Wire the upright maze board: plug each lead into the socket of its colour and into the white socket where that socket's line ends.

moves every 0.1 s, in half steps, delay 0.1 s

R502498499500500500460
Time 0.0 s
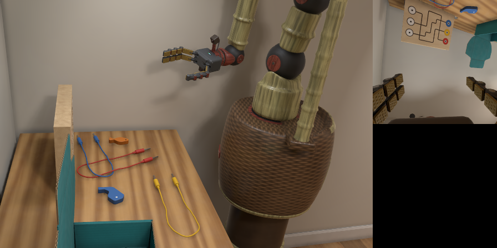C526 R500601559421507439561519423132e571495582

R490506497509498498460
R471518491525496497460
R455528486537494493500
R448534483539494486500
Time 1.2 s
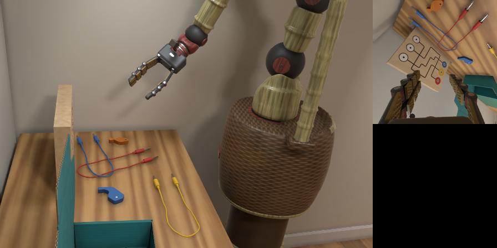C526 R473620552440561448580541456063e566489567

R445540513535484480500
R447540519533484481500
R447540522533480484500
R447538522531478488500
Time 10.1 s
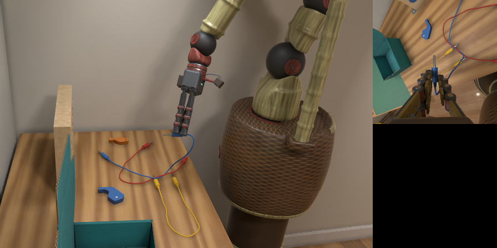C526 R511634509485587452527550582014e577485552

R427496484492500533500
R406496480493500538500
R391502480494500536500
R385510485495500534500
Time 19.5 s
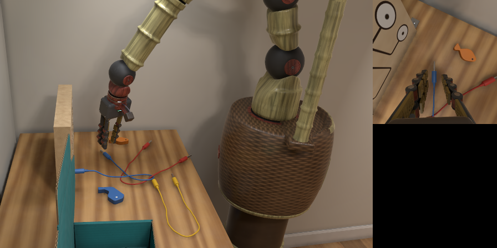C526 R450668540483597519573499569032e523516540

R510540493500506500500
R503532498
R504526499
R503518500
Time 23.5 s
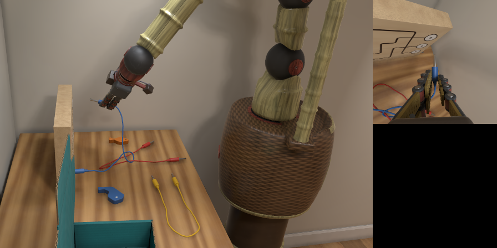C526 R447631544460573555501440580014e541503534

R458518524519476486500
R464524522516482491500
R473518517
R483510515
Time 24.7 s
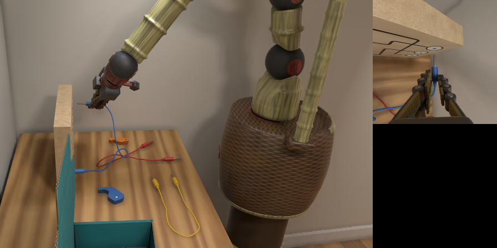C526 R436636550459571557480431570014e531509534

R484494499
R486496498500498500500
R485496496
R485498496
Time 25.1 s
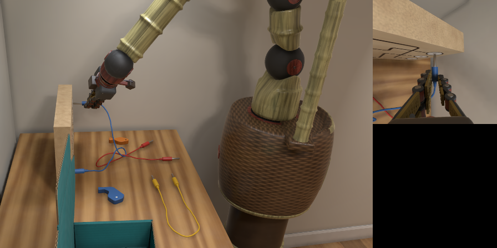C526 R432636549459571557478432570014e529510534

R482496496
R479496495498498501500
R476494495
R476494495498496504500
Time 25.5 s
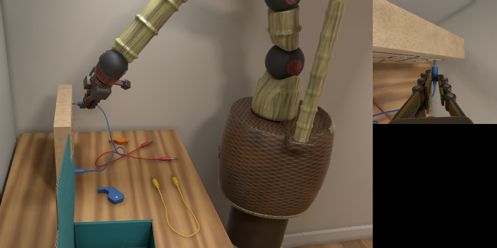C526 R428636548459571557478432570014e527511533

R472494493
R471496491
R472496493
R475494493
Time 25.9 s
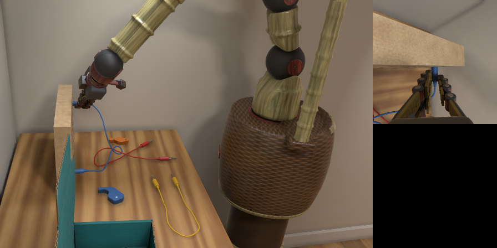C526 R425636548458571556478432570014e524513532

R475494493
hold
hold
hold
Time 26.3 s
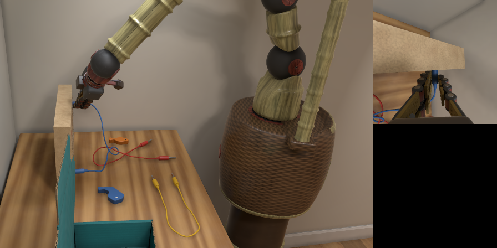C526 R423636547459571557479432570014e523514532

R498494497498496501500
R507494500
R510494500500498500500
hold
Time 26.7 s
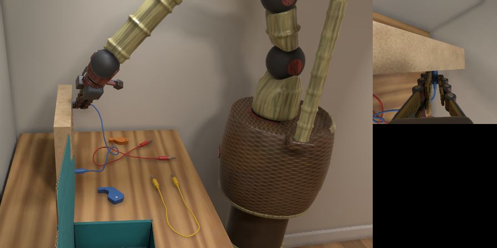C526 R423636547459571557479432570014e524514532

hold
R508496501499498498514
hold
hold
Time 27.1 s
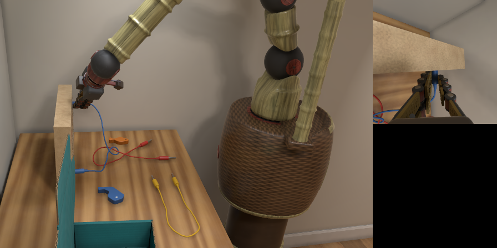C526 R423636547459571557478431570014e524513532

R507496500
hold
hold
R503494500
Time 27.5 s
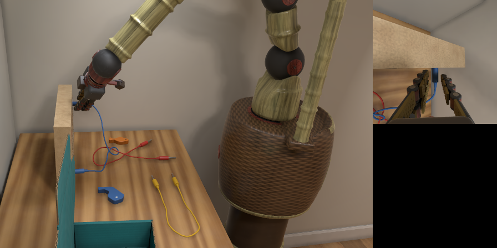C526 R424636547459571557478432570028e525513532

R516480491
R529464479
R540452466
R545450460498502501504
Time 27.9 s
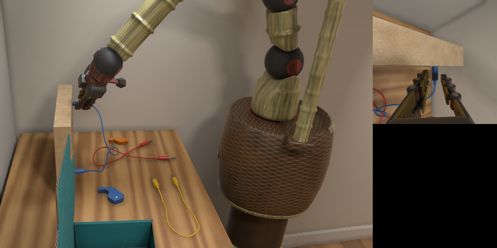C526 R426633545459571557478432570028e527510532

R548454457495508506500
R551462455489516513500
R556476454486524518500
R560486453484528522500
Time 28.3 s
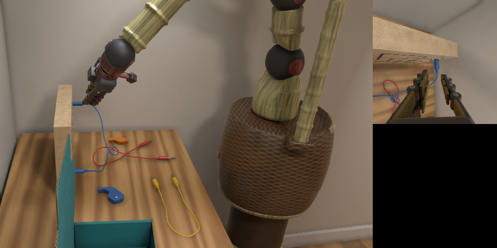C526 R436625536458571556484433573030e536504530

R564502455484530522500
R565512460482530523500
R564522463482530523500
R565526467482530523500
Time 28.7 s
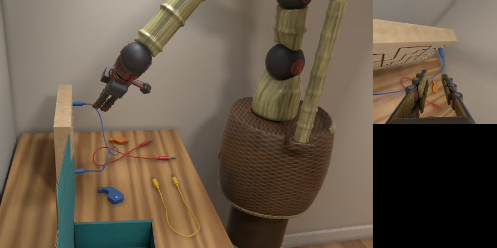C526 R448625527458571556509442581032e543503527

R566530469484530522500
R565532470481530521500
R565532470481530521500
R565532470481530521500
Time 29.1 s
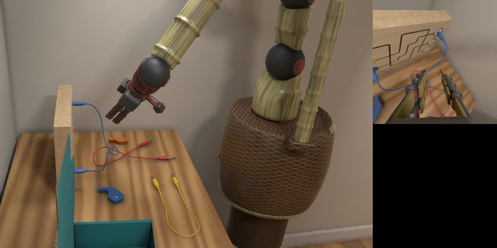C526 R461631520458571557535455582032e548505523

R565534470478530514500
R565534470470528507500
R564534473467528502500
R565536474467528499500
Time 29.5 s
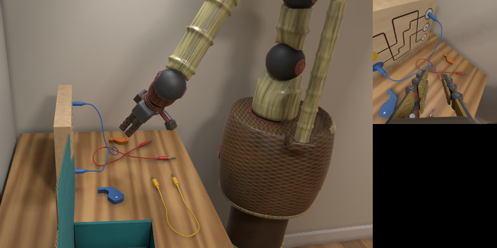C526 R474638514461575554556473578032e552506521

R564536473469530498500
R562540472469532498500
R560546473470532497500
R555552477470532497500
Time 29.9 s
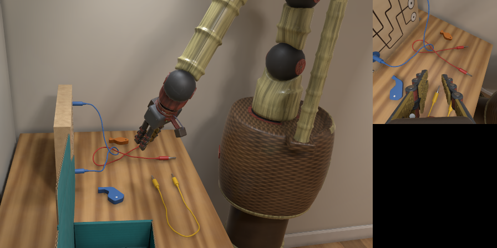C526 R486646508471585544571489569032e556505522

R543558481472532496500
R532562486472534493500
R517554493474532492500
R506540498477528492500
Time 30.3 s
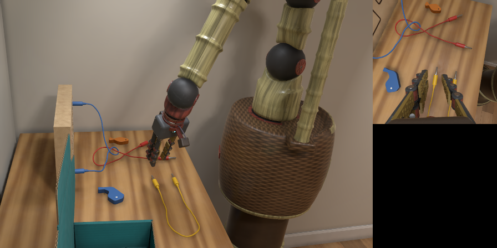C526 R496658504482593532585498552032e554508522

R501520502484518495500
hold
hold
hold
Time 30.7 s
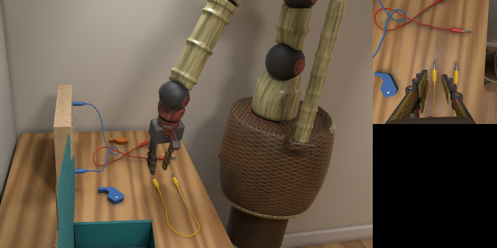C526 R496664503490597524592499540032e550510523

hold
hold
hold
hold
R501496502
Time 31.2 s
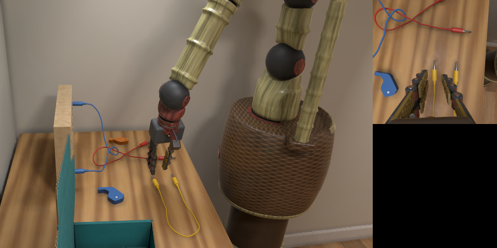C526 R496664503490597524591499540032e550510523

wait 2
R501506502
R502518499501502502500
R503534498501504502500
R504546492498506501500
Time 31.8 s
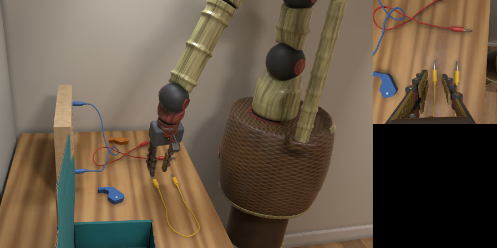C526 R496666503490596524592500540032e549511522

R504546495
R502540496
R503530500
R504524502e481522484
